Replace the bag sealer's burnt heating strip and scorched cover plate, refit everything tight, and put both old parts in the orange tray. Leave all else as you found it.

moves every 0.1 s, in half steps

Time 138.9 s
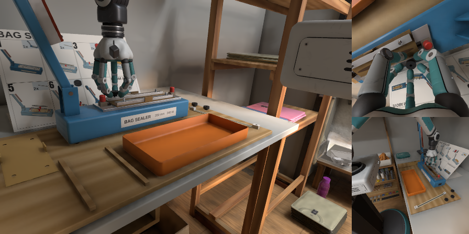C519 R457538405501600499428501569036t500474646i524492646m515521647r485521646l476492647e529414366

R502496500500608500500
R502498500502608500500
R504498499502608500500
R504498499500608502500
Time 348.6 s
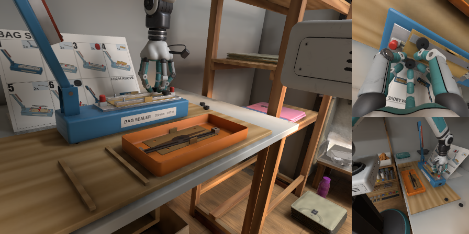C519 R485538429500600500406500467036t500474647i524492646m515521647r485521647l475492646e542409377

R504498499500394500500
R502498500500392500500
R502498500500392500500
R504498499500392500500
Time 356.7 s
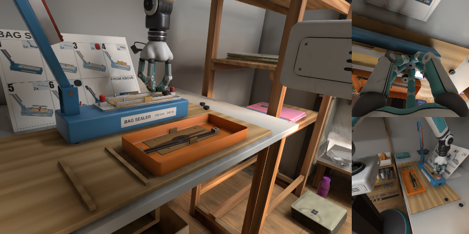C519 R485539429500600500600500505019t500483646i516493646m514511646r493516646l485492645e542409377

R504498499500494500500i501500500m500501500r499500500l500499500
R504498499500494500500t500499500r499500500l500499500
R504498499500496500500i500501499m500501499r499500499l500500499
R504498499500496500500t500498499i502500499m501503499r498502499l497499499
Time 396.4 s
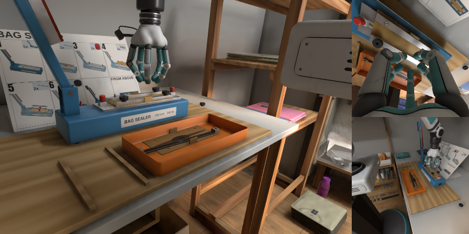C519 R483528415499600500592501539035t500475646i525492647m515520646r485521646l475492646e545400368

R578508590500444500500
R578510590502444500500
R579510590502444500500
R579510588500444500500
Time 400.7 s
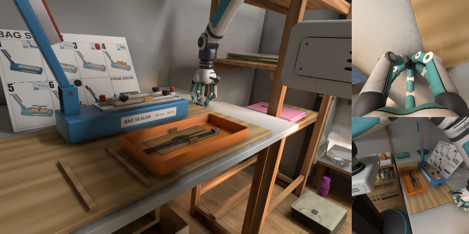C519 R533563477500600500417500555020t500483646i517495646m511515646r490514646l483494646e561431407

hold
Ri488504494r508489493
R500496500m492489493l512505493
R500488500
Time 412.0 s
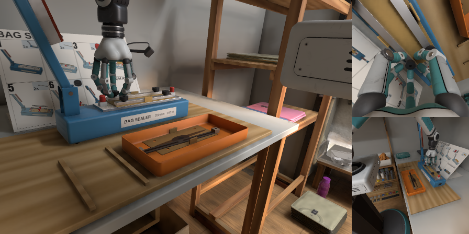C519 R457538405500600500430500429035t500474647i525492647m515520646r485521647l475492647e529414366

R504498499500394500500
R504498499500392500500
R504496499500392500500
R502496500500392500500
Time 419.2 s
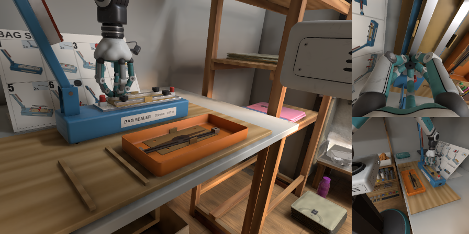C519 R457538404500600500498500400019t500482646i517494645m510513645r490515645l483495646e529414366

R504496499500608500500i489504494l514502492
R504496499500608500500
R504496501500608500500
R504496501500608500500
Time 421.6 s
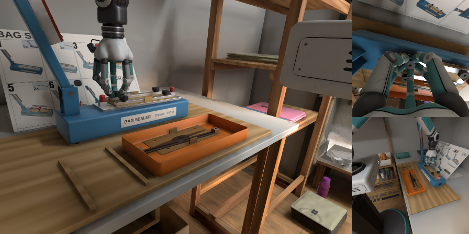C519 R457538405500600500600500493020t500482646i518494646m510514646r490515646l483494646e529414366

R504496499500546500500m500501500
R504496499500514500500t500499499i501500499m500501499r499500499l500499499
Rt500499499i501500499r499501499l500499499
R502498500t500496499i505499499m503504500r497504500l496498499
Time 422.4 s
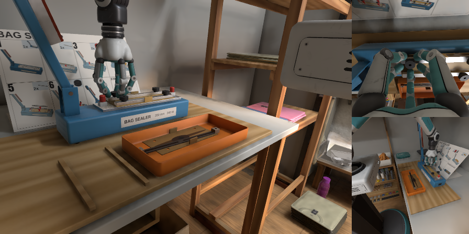C519 R457538405500600500598500478034t500474646i524493646m515520646r486520646l476492646e529414366

R504496499500406500500
R502496500500394500500r499501500
R502498500500392500500
R504498501498392500500
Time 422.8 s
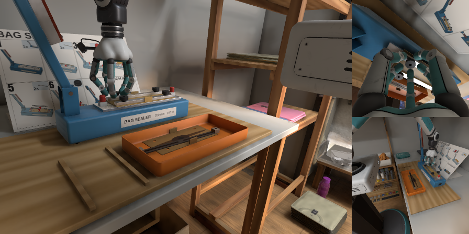C519 R457538404501600500587499549036t500474647i524492646m515521646r485521646l476492647e529414365

R504498501498392500500
R502498500500392502500
R502498500500392502500
R502496500500392500500
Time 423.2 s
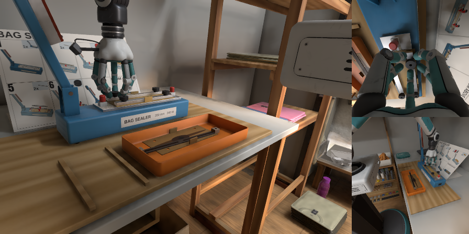C519 R457538405500600500525500597036t500474647i524492646m515521646r485521646l476492647e529414365

R504496499500392500500
R504498499500392500500
R502498500500392500500
R502498500500392500500
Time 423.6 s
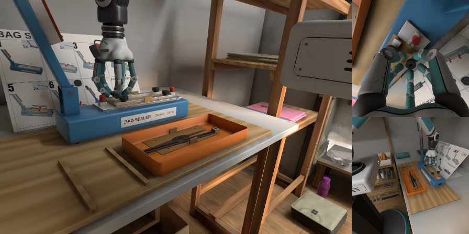C519 R457538405500600500449500586036t500474647i524492646m515521646r485521646l476492647e529414365

R502498500500392500500
R504498501500392500500
R504496501500392500500
R504496499500392500500
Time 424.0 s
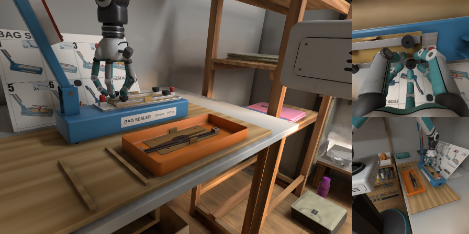C519 R457538405500600500403500523036t500474647i524492646m515521646r485521646l476492647e529413365

R502498500500392500500
R502498500500392500500
R502498500500392500500
R504498499500394500500
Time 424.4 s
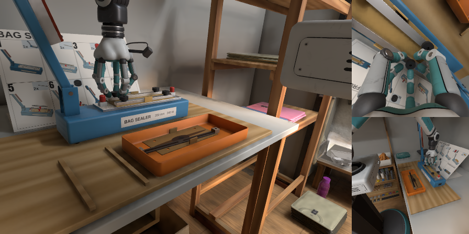C519 R457538405500600500416500446036t500474647i524492646m515521646r485521646l476492647e529414366

R504498499500394500500
R502496500500392500500
R502496500500392500500
R504498499500392500500t500502500i498501500m499498500r501499500l503501500
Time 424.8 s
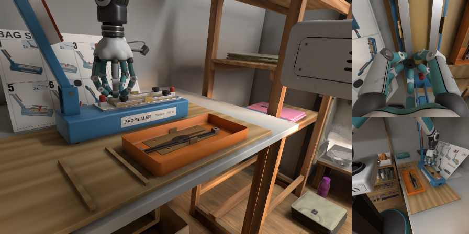C519 R457538405500600500479500402036t500474647i524492646m515521646r485521646l476492647e529414365

R504498499500392500500t500506500i495502500m497495500r503496500l505502500
R502498500500402500500t500509500m498496500r505493500
R502498500500440502500t500505500i495502500m497496500r503496500l505502500
R504498499500490502500t500505500i495501500m497496500r503496500l505501500
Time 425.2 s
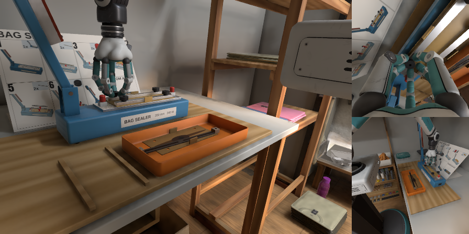C519 R457538405500600500543500409024t500481647i520494647m512517646r488516647l480494647e529414365

R504496501500546500500t500501500i495501500m497496500r502497500
R504498499500588500500t500504498i496501498m498497498r503496498l505501497
R504498499500606500500t500508495i491503494m495493494r506492494l511503493
R504498499500608500500t500512493i486505491m491489491r509487491l517504490
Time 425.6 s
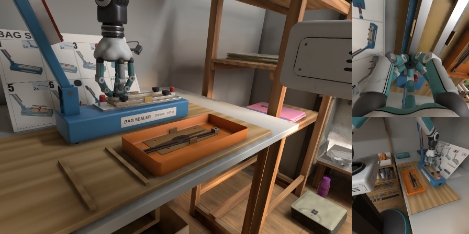C519 R457538404500600500492500400020t500482646i517494646m511514646r490515646l482495647e529413365

R504498501500608500500t500515492i482506488m489485489r511484488l521505487
R504496501500608500500t500517490i479507486m487483486r513481485l524505484
R504496499500608500500
R504496499500608500500l524504485
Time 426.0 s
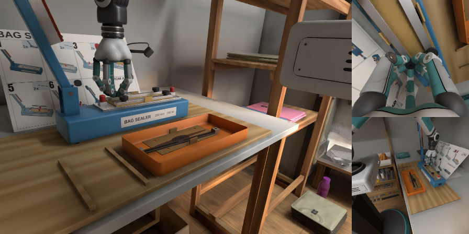C519 R457538405500600500423500436017t500483646i516496645m510513645r490514645l483496646e529414365

R504494499500608500500m487484487r513482486
R504494501500608500500
R504494501500608500500
R504494501500608500500
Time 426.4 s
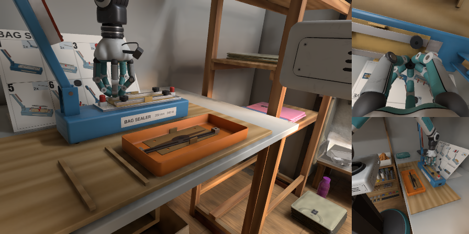C519 R457538405500600500401500510017t500484646i516496645m510513645r490514645l483496645e529414365

R504494501500608500500i479504486l524503485
R504494501500608500500
R504494499500608500500
R504494499500608500500
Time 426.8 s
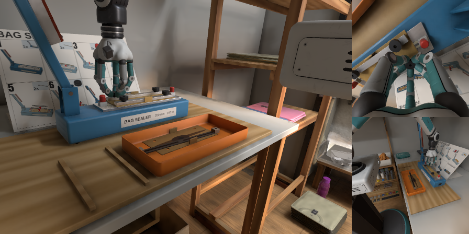C519 R457538405500600500438501578017t500483646i516495645m510513645r490514645l483496645e529414366

R506494499500608500500
R506494501502608500500m486485487l524503485
R506494499502608500500
R504494499500608502500
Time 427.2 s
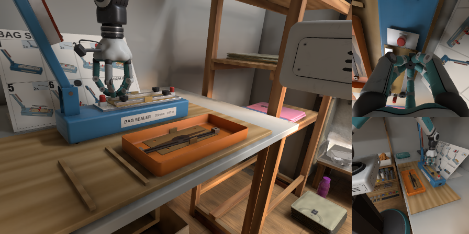C519 R457538405501600500512500599017t500483646i516495645m511513645r491514645l483496645e529414365

R504494499500608502500
R504494499500608500500
R504494499500608500500t500513492i484504490m488489491r509486490l518502489
R504494499500608500500t500504498i494501497m496496497r503495497l507501497
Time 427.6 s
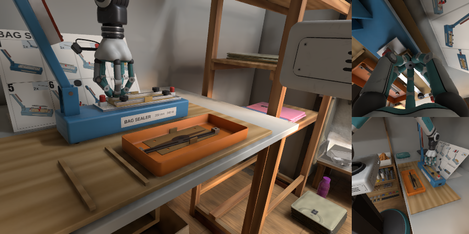C519 R457538405500600500580500561017t500483646i516495645m511513645r491514645l483496645e529414366

R504494499500604500500t500499500i501500500m501500500r500501500l499500500
R504496499500568500500
R504496499500522500500m500501500r499501500
R504496499500466500500t500500499i500500499l500500499
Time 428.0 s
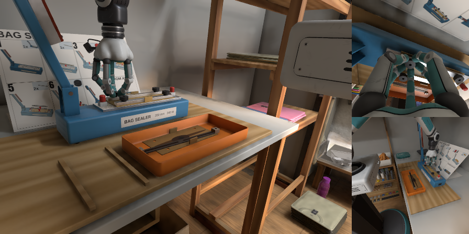C519 R457538405500600500599500516022t500481646i519494646m513514645r490515645l481495646e529414366

R504496499500420500500t500498499i502500499m501503499r498502499l498499499
R502498500500396500500t500494500i505498500m503506500r497504500l495497500
R502498500500392500500t500493500i506497500m503506501r496505501
R502498500500392500500i505498501l496498501
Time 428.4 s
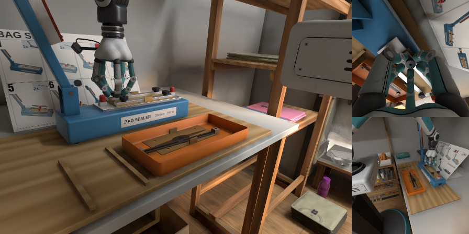C519 R457538405500600500567500574031t500476646i523493646m514519645r487518645l478493646e529414366

R504496499500392500500t500498500i502499501
R504498501500392500500
R502498501500392500500l499499501
R502498500498392500500
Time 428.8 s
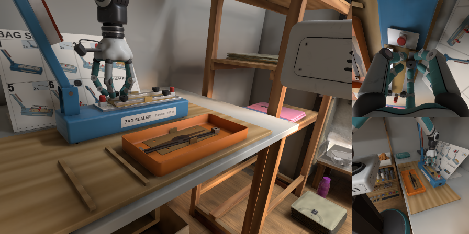C519 R457538405500600500494500600035t500474646i525492646m515520646r486520646l476493646e529414365

R502498500498394500500
R504498499500394500500
R504496499500392500500
R502496500500392500500
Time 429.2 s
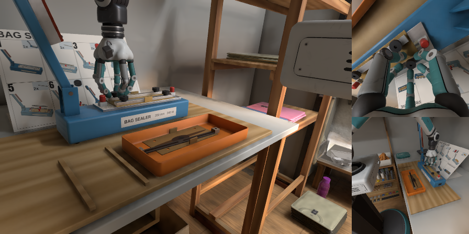C519 R457538404500600500425500566035t500474646i525492646m515520646r485520646l475492647e529414365

R502498501500392500500
R502498500500392500500
R504498499498392500500
R504498499498394500500
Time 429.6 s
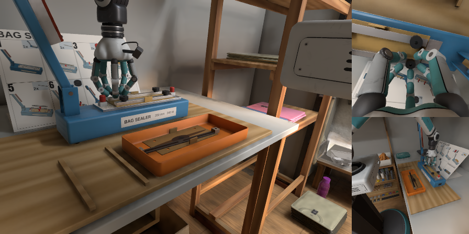C519 R457538405500600500400500492035t500474646i525492646m515520646r485520646l475492647e529414366

R502498500500394500500
R502496500500392502500
R502496500500392502500
R504498501500392500500
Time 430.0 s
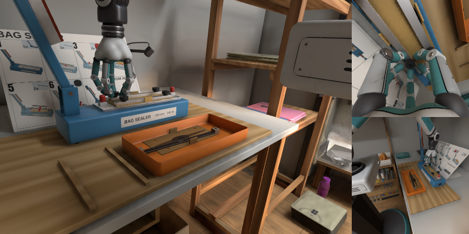C519 R457538405500600500435500424035t500474646i525492646m515520646r485520646l475492647e529413366

R504498499500392500500
R502498500500392500500
R502498500500394500500
R504498499500394500500l501501499
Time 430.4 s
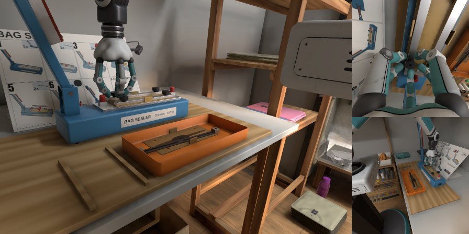C519 R457538405500600500509500400035t500474646i525492646m515520646r485520646l475492647e529414366

R504496499500392500500t500503500i496501500m498498500r502497500l505502499
R502496500500392502500t500507501i493502500m496495501r504495501l505502500
R502498500500420502500t500510500i495501500m495493500r502497500
R504498499500462500500t500504500i495502500m498496500r503496500l504501500
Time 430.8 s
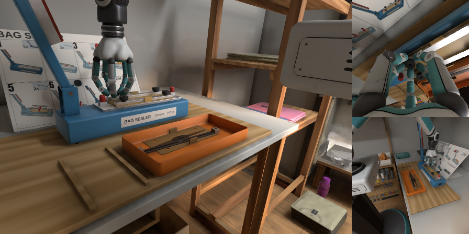C519 R457538405500600500573500431026t500480647i520493647m512517647r488517647l479494647e529413365

Rt500504500i495502500m497496500r503496500l505501500
Rt500505498i494502497m496495497r504494497l507502497
Rt500511494i486504492m491488492r509488492l514505492
R504498499500528500500t500516490i481506486m487483486r512483486l520507486
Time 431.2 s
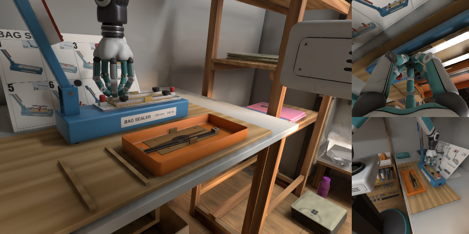C519 R457538405500600500576500434019t500482647i517495646m510514646r490514646l482494647e529414365

R504498499500572500500t500512493i486505491m491487490r509488491l515505490
R504496501500600500500
R504496501500606500500t500513492i484505490m489485489r509486490l516506490
R504496501500608500500t500516490i481506487m487482486r511483487l520508487
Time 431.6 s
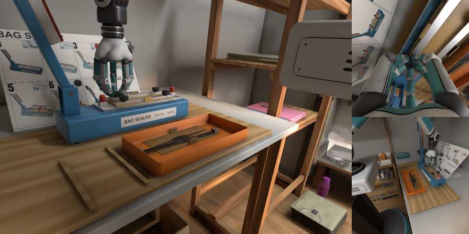C519 R457538404500600500522500403018t500482646i516495645m510514646r491514645l483494645e529414365

R504496499500608500500t500517490i480506486m487481485r512482486l521508486
R504496499500608500500i480506487
R504494499500608500500
R504494501500608500500
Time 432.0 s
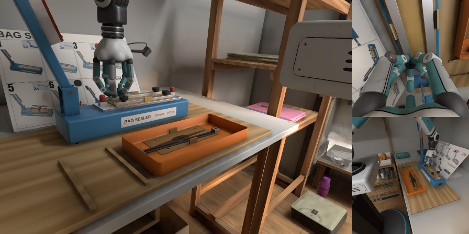C519 R457538404500600500446500416018t500483646i516495645m510514645r491514645l483494645e529414366

R504494501500608500500
R504494501500608500500
R504494501500608500500
R504494501500608500500
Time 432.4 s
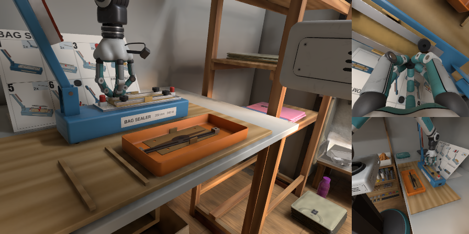C519 R457538405500600500402500480018t500483646i516495645m510514645r491514645l483495645e529414366

R504494501500608500500
R504494499500608500500
R504494499500608500500
R504494499500608500500
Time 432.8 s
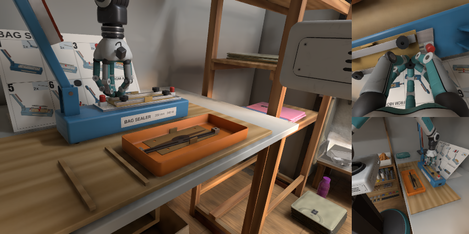C519 R457538405500600500417500556018t500483646i516495645m511514645r491514645l484495645e529414366

R504494499500608500500i480505487m485481484r511481486
R506494499500608500500
R506494499500606500500
R504494499500606500500
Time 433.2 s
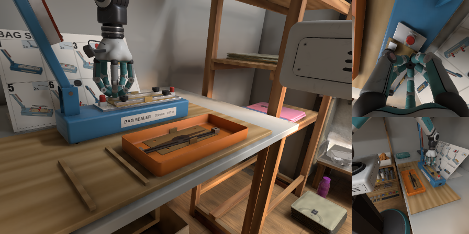C519 R457538405500600500481500598018t500483646i516495645m510514645r491514645l484495645e529414365

R504494499500608500500
R504494499500608500500
R504494499500608500500
R504494499500608500500
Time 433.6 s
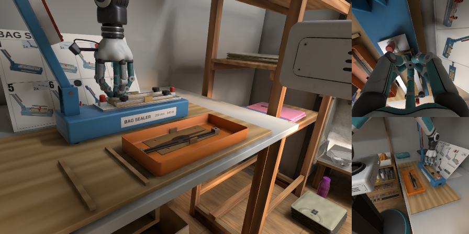C519 R457538405500600500557500582018t500483646i516495645m510514645r491514645l484495645e529414366

R504494499500608500500
R504494499500608500500
R504494499500598500500
R504494499500570500500
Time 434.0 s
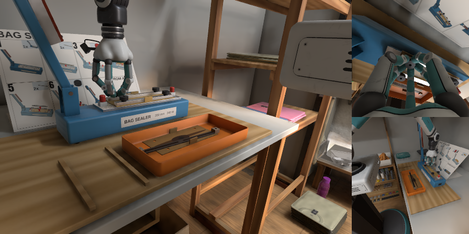C519 R457538405500600500598500519018t500482646i516495645m510514645r491514645l484495645e529414366

R504494499500546500500
R504494499500536500500i481506488m486481485r510481487
R504494499500534500500
R504494499500534500500
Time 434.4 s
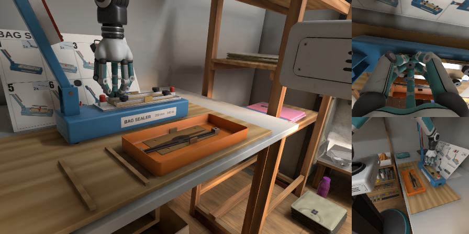C519 R457538405500600500599500489018t500482646i516494645m510514645r492514645l484495645e529414366

R504498499500488500500
hold
hold
hold
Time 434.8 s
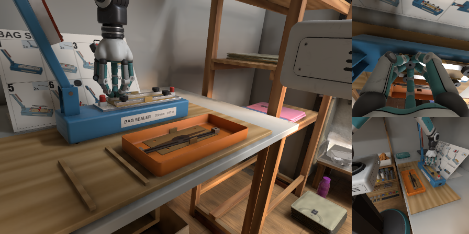C519 R457539405500600500600500494018t500482646i516495645m510514645r491513645l484494645e529414366

hold
R504496499500496500500t500510495i489504494m492489493r506489494l511505494
R504496499500494500500t500501500i499500500m499499500r501499500l501500500
R504498499500492500500t500499500i501500500m500501500r500501500l499500500
R504498499500492500500
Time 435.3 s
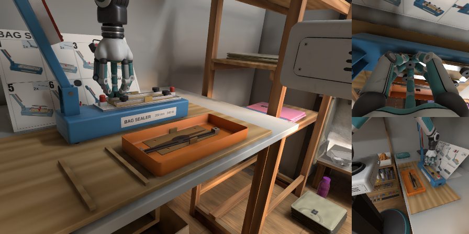C519 R457538405500600500600500498021t500481647i518495646m511515646r490514646l482493646e529414366

R502498500500494500500t500500499i500500499m500500499r500501499l500500499
Rt500502499i498500499m499499499r501499499l502501499
R502490500t500498499i501499499m501501499r499501499l499500499
R504478499t500494500i506497500m504505500r496505500l494499500
